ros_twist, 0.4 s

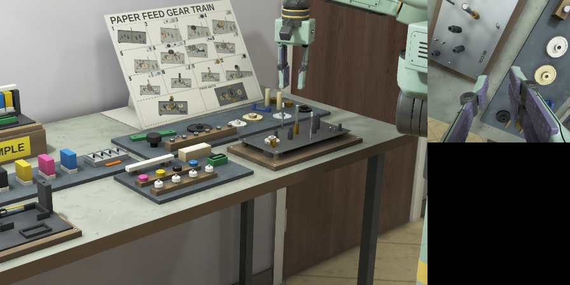R 643 -59 131, -1 1 -100, 89 45 -1, 29. Base. Camera -505 1156 570, 72 -61 -34, -64 -77 1

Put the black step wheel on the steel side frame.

twist: {linear: {x: 0.118, y: -0.190, z: -0.009}, angular: {x: 0.00, y: -0.01, z: -0.20}}
gripper: {position: 0.029}
cmd_vel: {linear: {x: 0.000, y: 0.000}, angular: {z: 0.000}}
